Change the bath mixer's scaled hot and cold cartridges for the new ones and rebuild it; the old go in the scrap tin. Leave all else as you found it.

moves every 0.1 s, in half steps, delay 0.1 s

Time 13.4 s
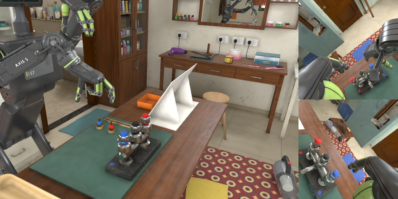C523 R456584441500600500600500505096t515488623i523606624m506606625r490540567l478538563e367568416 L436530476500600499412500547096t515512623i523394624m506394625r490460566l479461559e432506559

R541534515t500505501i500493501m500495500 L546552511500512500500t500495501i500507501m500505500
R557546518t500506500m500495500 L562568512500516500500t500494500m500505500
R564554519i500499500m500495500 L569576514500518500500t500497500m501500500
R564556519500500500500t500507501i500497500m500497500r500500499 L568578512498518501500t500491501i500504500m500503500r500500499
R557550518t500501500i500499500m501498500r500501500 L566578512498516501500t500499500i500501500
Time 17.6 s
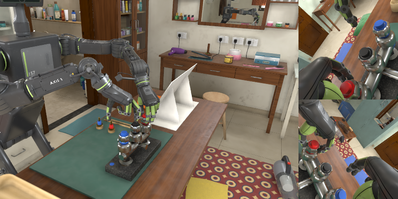C523 R479604446500600500600500505084t515498624i524596626m507597625r490541566l479539560e383576427 L502620480500600500450500587033t515478624i524430625m507430625r490460564l479461557e464565573

R505528479 Li497519495m499519493r500500497l500500498
R506524481 Lt503470490i497517495r500500497l500500498
R503512490 Lt502473492i497514496m500515495l500500498
Lt502477494i498513497m500513496r500499497l500499498
Lt502479494i498512497m500512496l500499498
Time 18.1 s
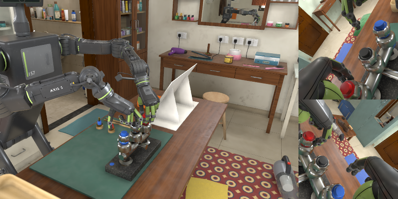C523 R481611441500600500600500505084t515498624i524596626m507597625r490541566l479539560e383579427 L502620480500600500450500587033t515478624i524430625m506430625r491460559l479460554e464565573

Lt501481495i498511497l500499498
Lt501483495m500511496r499499499
Li498511497r499499499l500499499
Lt502479495i498512497m499513496
R497496503 Lt502473492i498515496m499515495r500499499
Lt503468490i498517495m499517494r500498499
hold
Lt503469490
Lt503471491
R497510503t500513500i500489500m500488500 Lt502474492i498515496m500516494
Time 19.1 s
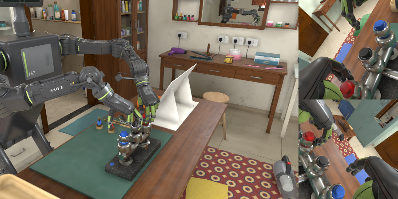C523 R480611441500600500600500505084t515498624i524596626m507597625r490541566l479539560e383579427 L502620480500600500450500587033t515478624i524430625m506430625r490457556l478458551e464565573

R497534503e498510501 Lt502476493i498514496m500515495
R498552501t500512500i500490500m500488500 Lt502477494i498513497m500514496
R498550501t500511500i500490500m500488500 Lt502478494i498512497m500513496
R497536503t500511500i500489500m500488500 Lt502479495
R497516503t500510500i500489500m500488500 Lt502480495
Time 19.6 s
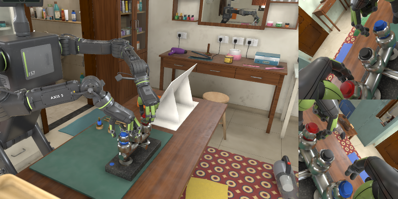C523 R480620441500600500600500505056t515512624i524583626m507582625r490541566l479539560e382582427 L502620480500600500450500587033t515478624i525430626m506430626r490457556l478458551e464565573

Rt500509500i500489500m500495500 Li498512497
Rt500502500i500494500m500495500 Lm500512496
Rt500503499i500497499m499497499 Lm499513496
Rt501517496i499491498m499490497r500500498l500500498 Lt502478494i498513497m499514495
Rt502528492i498485496m499486495r500500497 Lt502477494
Rt502529491i498485496m500486495l501500497
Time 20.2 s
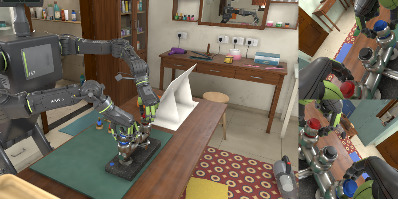C523 R480623442500600500600500505035t515522624i524572626m506571625r490541565l479539559e381584427 L502620480500600500450500587033t516478624i524430626m506430626r490457556l478458551e464565573

Rt503530490i498483495m500484494r500500497
R498490501t503531490i498482495m500483494r500500497l501501497 L498492505
R498478501t503531489 L498480505
R498468501t503533488i497481495m499482493r500500497l500500498 L497470503
R497456503t502532489i497482495m499483494l500500498 L497462503
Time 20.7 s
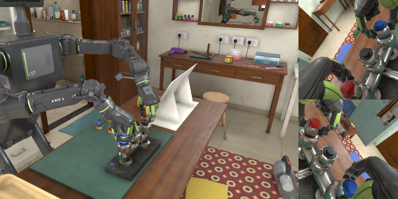C523 R481621441499600500600501505033t516522624i524571625m507570625r490540561l479540555e382583427 L502618480500600500450500587033t516478624i524430626m506430626r490457556l478458551e464564573

R487460505t502530490i498484496m499484494r500501497l500500498 L491462505t501478494m500513495e500480494
R475458507t502528491i498485496m499485495l500501498 L484454508e499474504
R451474511t502526492i498486496m499486495r500501498l500501498 L462468514t500479495i498512497m500512496e502478516
R424510519t501525493i498487497m500487496r500501498 L434510524e503492533
R406540523t501523494m500488496l500501499 L413536529
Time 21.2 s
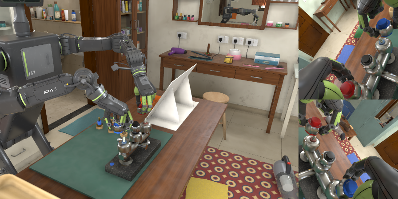C523 R473613443500600500600500505033t516522624i524571625m506570625r490541558l479541552e378580424 L496610483500600500450500587033t516479624i524431626m506431625r490457556l478458551e464558577

R403554524501498502500i498488497l500501499 L409544531
R406558523t501522494i498488497r499501499 L410548533
R408558522 L412550532
R410558522t501525493i499487497 L413548531e500520519
R410560522t501527492i498486496m500486495 L413546531e500522513
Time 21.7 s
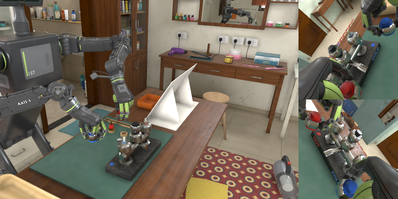C523 R447628449500600500600500505034t516522624i524571625m506570625r490543556l478542551e356588415 L472623491500600500450500587033t515479624i524431626m506431625r490457556l478458551e464561587

R411558524t501528492i498485496 L411544530e500526506
R410558522e427508492 L412546532e499532503
R416562522e433504497 L412548532e499538498
R434562517 L413546529e497544492
R455564512 L420552527e496550489
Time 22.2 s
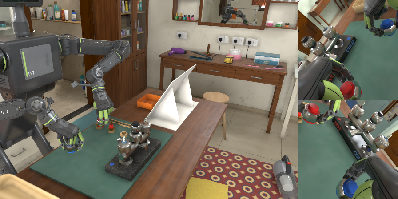C523 R424645455500600500600500505034t515522624i524571625m506570625r490543556l478542551e336592413 L448637499500600500450500587033t515479624i524431626m506431625r490457556l478458551e464569590

R479558506t502527492i498486496 L434556524e493552488
R494540502 L457556516e494544489
R499516503 L480554509e493538492
L495538504e495526498
R499500503t503528491 L499516503e497510499
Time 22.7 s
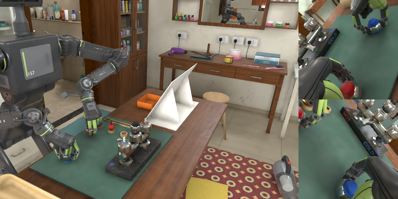C523 R419656455500600500600500506034t515522624i524570625m506570625r490543556l478542551e331596414 L435652503500600500451499587033t515479624i524431626m506431625r490457556l478458551e463582587

Rt503529491
hold
Ri498485496
hold
hold
L501498502
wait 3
Rt501515497i499493499m500493498 L499496503t501489498i499506499m500506498
R499498503t500499500i500499500m500499500 Lt500499500i500501500m500501500
Rt500498500i500502500m500502500 L499496503t500502500i500498500m500498500
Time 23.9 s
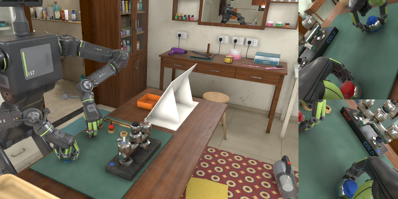C523 R419656455499600500600501506034t515522624i524571625m506570625r490543556l478542551e331596414 L436653503500600500451500587034t515480624i524431626m506431625r490457556l478458551e462583587

R499494503t500496500i500504500m500504500 L499492503t500504500i500496500m500496500
R499468503t500491500i500511500m500511500r500499502l500499501 L499468503t500509500i500487500m500488500r500501502l500501501
R501440502t500478499i500523499m500523499r501497503l501497503 L503442501t500522499i499476499m500477499r500504503l501503503
R508420499t500474500i500527500m500528500r500498506l500499504 L512424498t500523500i499474500m500472500r500501505l501502505
R522414496r500499504l501499503 L524418496t500518500r500501503e506440506
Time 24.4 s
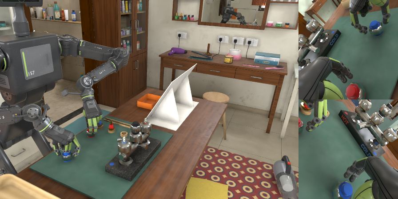C523 R420650456500600500600500506057t515511625i524583626m507582626r490541558l478541552e331593414 L436647502500600500451500587057t515490625i524418626m506419626r490458557l478460552e463580588

R552422490m500510500r500500503l500501504 L550426486t500509499r500499505l500500502e506436511
R575438484r500500502l501499504 L572442476i500497499r500501505l500500502e503446508
R587444481r500500502l501499504 L584450474
R589444481r500500502 L586448473r500500502l500500502
R588446483r500500502 L584448474i500499500r500500501l500500502
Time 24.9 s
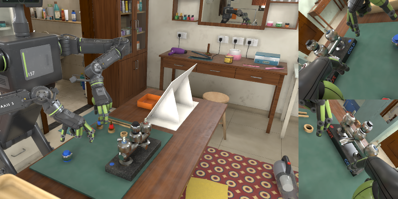C523 R435631452499600500600501506096t515491624i524603625m507602625r490540563l479539558e345589413 L451629497500600500451500587095t515509624i523399625m506398626r490460565l479461557e464565590

R585446482r500500502l500500501e578476516 L582448473r500500501
R589450481r500500502 L582448473l501500502
R593460479 L583448472
R595478481 L584456474
R597490480 L587460471e499486462
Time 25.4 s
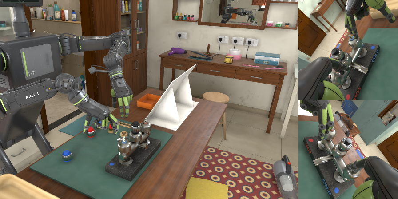C523 R460618446499600501600501506096t515491624i524602625m507602625r490540566l479539560e366584418 L475615490499600500450500587096t515509624i524398625m506398626r490460566l479461560e464558587

R587500481 L591482469
R565504485 L587504471
R533504492 L570522477
R509500497 L553526483
L527518492
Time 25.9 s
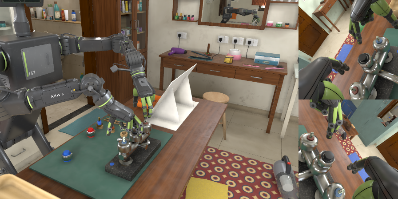C523 R480618442499600501600501506096t515491624i524602625m507602625r490540566l479539560e382581428 L498612482499600500450499587096t515509624i524398625m506398626r490460566l479461560e464560576

hold
hold
hold
L498500501
L498500501
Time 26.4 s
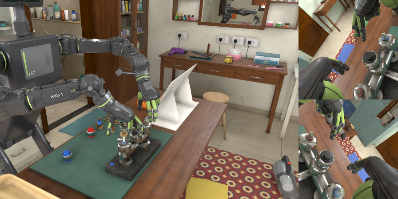C523 R480618442499600500600501506096t515491624i524602625m507602625r490540566l479539560e382582427 L502615481500600500450500587096t515509624i524398625m506398626r490460566l479461560e464562574

hold
R498498501 L496500501
hold
L496498501
R499498503
hold
R498508501t500513501i500490500m500489500 L498508501t500486501i500512500m500511500
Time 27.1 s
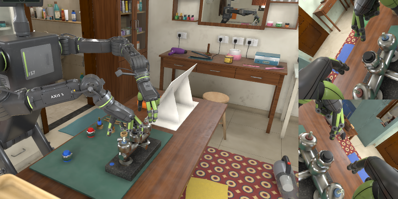C523 R481618441499600500600501506096t515491624i524602625m507602625r490540566l479539560e382582428 L502615481500600500450500587096t515509624i524398625m506398626r490460566l479461560e464562573

R496526501 L498526501
R497540503t500512500i500490499m500489500 L496542501t500487500i500511499m500511499
R499546503t500508499i500491499m500488500 L496546501t500491500i500510500m500511500
R498544501t500509500i500489500m500488500 L498544501t500489500i500512500m500512500e498522490
R496540501t500512500i500487500m500488500 L499540503t500489500i500512500m500512500e498516490
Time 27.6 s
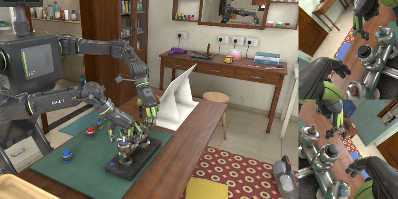C523 R481626442499600500600501506069t515505625i524590625m507589626r490540566l479539560e382586428 L502623480500600500450500587067t515494625i523412625m506411625r490460566l479461560e464567573

R496526501t500506500i500498500m500499499 L497528503t500495500i500501500m500501500
Rt501516498i499493500m500495499r500501498l500501498 Lt501485498i500506500m500505499r500500498l500500498
R499500503t500504499i499496500r500500499l500500499 Lt502473494i499512498m500510497r500500497
Rt501516497i499488499m500488498r500500498l500500498 Lt503466490i499517497m500516496l501500497
Rt502528493i499483497m499483496r500500497l501500497 L498498501t503469491m500514496r500500497l501500497
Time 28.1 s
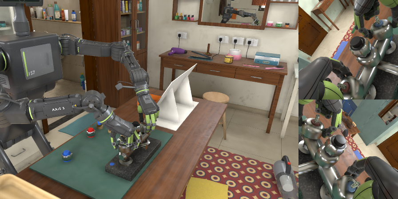C523 R480632442499600500600501506048t515516624i524580626m506579625r490540565l478539559e381589429 L502630481500600500450500587047t515483624i524420626m506420625r490460565l479461558e464569572

Rt503532492i499483497 Lt502470492i498519497m500516496r500500497
Ri498483497m499484496r500500497 Lt502474494i498516498m500514497r500500497l500500498
Rt502527494i498485498m500486497r500500497l501501498 Lt501479496i498513498m500511498r500500497l500500498
Rt501521496i499488498m500489498l500500498 L498496501t501485497i499510499m500508499l500500498
R496496501t500516498i499491499m501492499r500500497l500500498 Lt501489498i499507499m500505499r500499497l500499498
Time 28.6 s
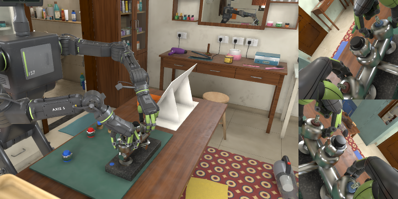C523 R480632442499600500600501506046t515516624i524578625m505576625r490540561l479540555e381589429 L502630481500600500450500587046t515483624i524421626m506421625r490460561l479461555e463569572

Rt500511499i499493499m501494499r500501497l500500498 L497494503t500492498i499506499m500504499l500499498
Rt500508499i499495499m501495499l500501498 Lt500493499i499505499m500503499
Rt501506499i499496499m500496499 Lt501490499i499506499m500504499r499499499l500499499
Rt501505499m500497499r499502499 L498498501t501484498i499508499m500506499
R498492501t501509499m500496499r499501500 L498492501t502476496i499512499m500510498r499499499l500499499
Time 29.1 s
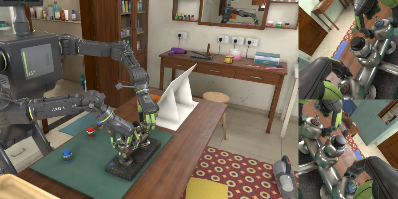C523 R480632442499600500600501506048t515514624i524578625m507577626r490541557l479541552e381589429 L502630481500600500450500587048t515484624i524422625m506422625r490459558l479460552e464569573

R498466501t501515498i499494499m500494498 L496468501r500499499
R496436501t501521497i499491499m500491498l500501500 L496438501t502478496
R494416502t501521497i499490499r500501499l500501499e508458493 L496416501t501481496i498511498m500509498r500499499
R495414498 L498414507t501484497i498509498m500507498r500499499
R484446472t501518497 L510446533500494500500t501487498i498508499m501506499
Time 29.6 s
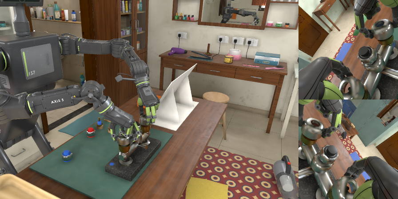C523 R480621442500600500600500506047t515515624i524578625m506576625r490542557l478541552e382583427 L502618481500600500450500587046t515483624i524422626m506422625r490458556l478459551e464564573

R471488442t501515498i499491499m500492498 L522488560500490500500t501488498
R467532433t501513498i499492499m500493498 L528530571500488500500t501487498i499508499e504510552
R469562439t500512498i499493499 L525558570501490502500t501486498i499509499
R472582446t500511499m500494499 L520576561501492502500
R476584451i499494499 L516584551500492500500
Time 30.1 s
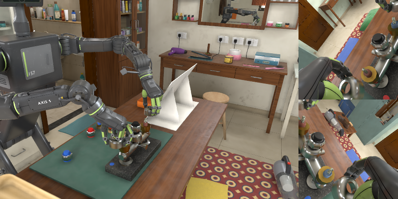C523 R474622428499600500600501506047t515515624i524577625m506576625r490543556l478542551e375584423 L507619495500600500443500582047t515484624i524421625m506421625r490457556l478459551e464563585

R477588453499502498500t501514498 L516592545500492500500e497540520
R477586455 L514590540500494500500e497538510
R481580464 L509582531499496498500
R485576476e502524510 L504578522499496498500
R492564490 L502564512
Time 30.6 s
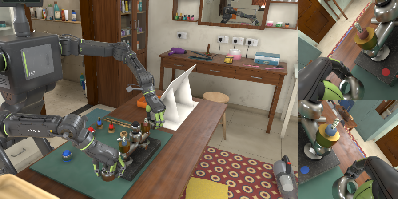C523 R468646416500600500600500505047t515515624i524578625m506577626r490543556l478542551e369594423 L512643506500600500439500579047t515484624i524422625m506421625r490457556l478459551e464574591

R497550497t501512498m500493498 L499548503
R498526501 L496526501
hold
R497500503t501515498i499493499
Rt501516498i499492499m500492498
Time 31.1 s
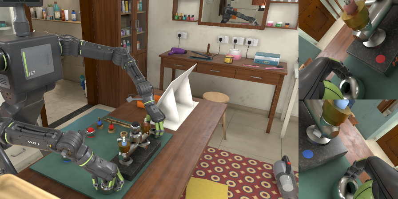C523 R467657414500600500600500505047t515515624i524577625m506576625r490543556l478542551e370597425 L512654508500600500438500578047t515484624i524422625m506421625r490457556l478459551e463580590

Rt501512499i500494500m500494499 Lt501489498i499506499m500505499
Rt500504500i500498500m500498500 L500496500t500496500i500502500m500502500
R499492503t500499500i500501500m500501500 L500490500t500501500i500499500m500499500
R497466503t500497500i500503500m500503500 L498464501t500503500i500497500m500497500
R497434503t500495500i500505500m500505500 L496436499t500505500i500495500m500495500
R502412510500496500500t500489500i500512500m500513500r500499502l501498502 L494416496500504500500t500512500i500488500m500488500r500500503l500500503
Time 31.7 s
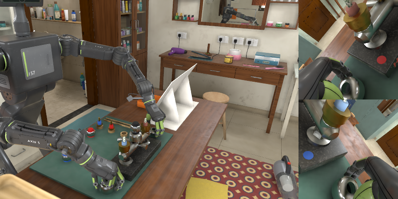C523 R467654414500600500600500505051t515513624i524579625m506578626r490543556l478542551e369596424 L513651508500600500438500578051t515486624i524420625m506420625r490457556l478459551e463578591

R506404521498492501500t500492500i500509500m500511500r500498506l501497503 L491408488500512500500t500510500i500492500m500492500r500501504l500501503e506458498
R514402540500488500500m500507500r500499505l501498506 L486404473500524500500t500506500r500502507l501502506
R521408552500484500500r500499503e531458504 L482406462503532501500
R529410562500482500500t501500500r500500502l500500503 L481406454501536502500r500500503l500500503
R531420568500480500500r500500502l500500502 L479410452500538500500r500500502l500500502
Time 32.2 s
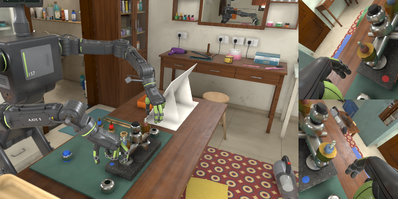C523 R471630422500600500599500514071t514504624i524589626m507590626r490541562l479539556e372587422 L510627502500600500451500587070t515496625i524411625m506411625r490459562l479461557e464568590

R533446580501476502500r500500502l500500502 L480430456500538500500r500500502l500500502
R534474583500474500500r500500502 L480446456500538500500r500501503
R525520559500482500500r500500502 L480460456500538500500r500500502
R511556526500492500500 L480464456498536501500r500501501
R501570508r500499501 L480472456500536500500
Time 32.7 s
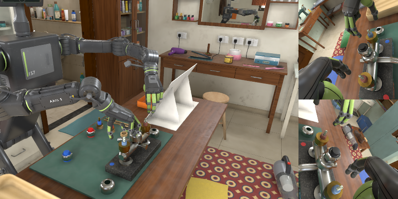C523 R480620441500600500594501533071t515504624i524589626m507590626r490541565l478539559e383582428 L505609489500600500485500599070t515496625i524411625m506411625r490459566l478461559e464564577

R496562501r500499501 L481486460500534500500
R496536501 L485524476500520500500
L493560492
L499578503e497538491
R499496503 L498576505e496536495
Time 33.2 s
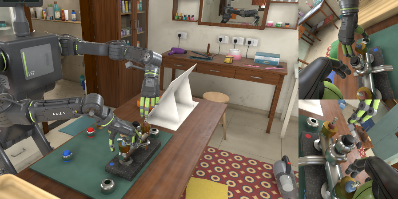C523 R480633441500600500594500534071t515504624i524589626m507590626r490540566l478539559e383589430 L502613480500600501508499600070t515496625i524411625m506411625r490460566l479461559e462567564

L497572503e495536491
L496560501
L496534501
hold
hold
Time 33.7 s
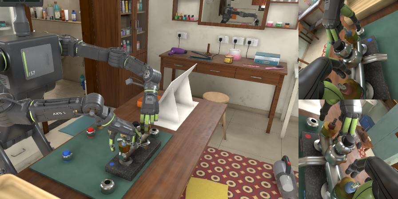C523 R480633442500600500594500534071t515504624i524589626m507590626r490540566l478539559e383589430 L502630481500600501507499600070t515496625i524411625m506411625r490460566l479461559e461576564

hold
hold
R499500503500496500500t500507500i500495500m500494500 L499500503498506501500t500495500i500506500m500506500
R499502504500492500500t500513500i500489500m500488500 L499500503498512501500t500489500i500512500m500512500
R498500505500494500500t500513500i500489500m500488500 L496500501t500489500i500512500m500512500
Rt500512500i500489500m500488500 Lt500489500i500512500m500512500
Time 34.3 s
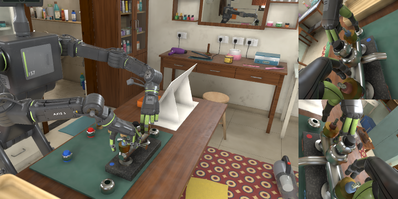C523 R481633442500600500593501537060t515509624i524585626m507584626r490540566l478539559e384589431 L502630481500600500512500599061t515492625i524416626m506416625r490460566l479461559e461576562

Rt500510500i500488500m500487500 Lt500490500i500512500m500512500
R498496501500498500500t500509500i500487500m500487500 Lt500491500i500513500m500512500
R496498499500486500500t500503499i499498499m500497498 Li499500500m500501500
R490498497500474500500t501517496i498494498m499492496r500501498l501500498 Lt501489497i498506498m500505497r500500499l500500499
R486498497500468500500t501530491i498488496m499486493r500500497 Lt502475493i498512496m499511495r500500497l500500497
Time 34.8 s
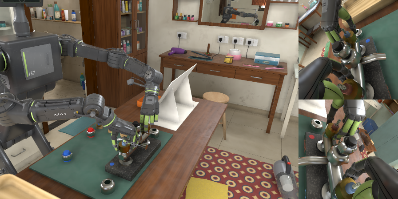C523 R480633442500600500591500542039t516519625i525572626m507572627r490540566l478539559e384589431 L502630480500600500513501599039t515482625i525428626m506429627r490460566l479461559e460576562

R487498498500470500500t501531490i498482495m499482493l501500497 Lt503466488i498520494m499518492l501500497
R489498498500480500500t499531490i498478494m500478492r500500497 Lm499517494r500500497
Rr500500497l501500498 Lt503466489i497521494m500519493r500500497l501499498
Rt496529490l501501498 Lm500518494l501499498
R489496500498498501500r500500497l500500498 Lr500500497l500500498
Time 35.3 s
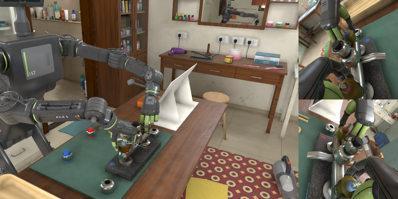C523 R480633441500600501581499559036t520524624i523575626m505574626r490540562l479539556e387588433 L502631481499600500513500599036t515479624i525428625m506429625r490460562l479460556e461576562

Lr500500497l500500498
R489498500t495529490r500501497l500500498
Lr500499497l500499498
R489498500501492502500t494529490r500501498l500501498
R489498500501488502500
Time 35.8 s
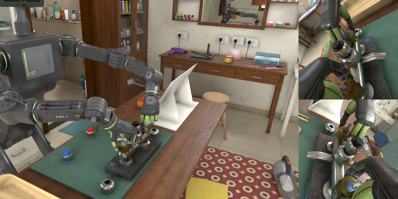C523 R480633441501600500581500559036t520524624i523575626m505574626r490541558l479540553e386588433 L502631480499600500513500599036t515479624i524428625m506429625r490460558l479460553e461576562

R489498500498490501500t493529490r499501499l500501499 Lr499499499l500499499
hold
Rt491529489r500501499l500501499
Lr500498499
R489498498501494502500
R489498498501490502500t490529489r500501499
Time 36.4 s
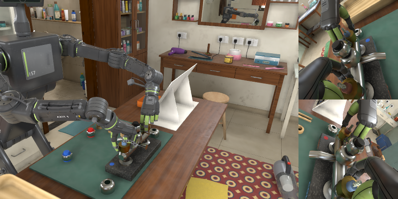C523 R480633442501600500578500562036t519524624i523575626m504573626r490542556l478541551e387587434 L502631480499600500513500599036t515479624i524428625m506429625r490458556l478458551e461576562

R489498498498486501500
hold
Rt488529489i499477494
hold
hold
R489498498499488503500t487529489
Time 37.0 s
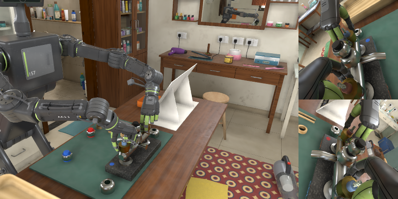C523 R480633442501600500575499566036t519524624i523575626m504573626r490543556l478541551e389587435 L502631480499600500513500599036t515479624i524428625m506429625r490457556l478458551e461576562

R489498498499484503500
R489498500500488500500
Rt498527491m502479492
hold
hold
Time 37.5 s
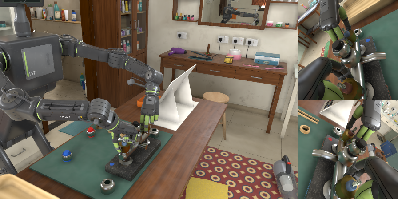C523 R480633441501600500572499570035t509524623i524575626m505573626r490543556l478541551e390586436 L502631480499600500513500599036t515479624i524428625m506429625r490457556l478458551e461576562

R484498502499488503500t500528491m500480492
R481498505499484503500t513528491i497479495m499481493
R481498505499488503500
L495496504499500498500
hold
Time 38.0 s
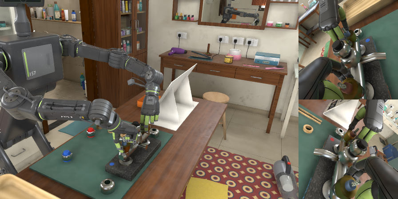C523 R480633441501600500568499574031t504528622i523575626m505572625r490543556l478541551e392585437 L502631480499600500513500599036t515479624i524428625m506429625r490457556l478458551e461576563

hold
R490498508501512504500t507514497i499489498m501491497
R498496511501526504500t500500499i500499500m500499500e494500494
R498496511501528502500t500498500i500503500m500503500
R496496508500526500500t502496500i500506500m499505500
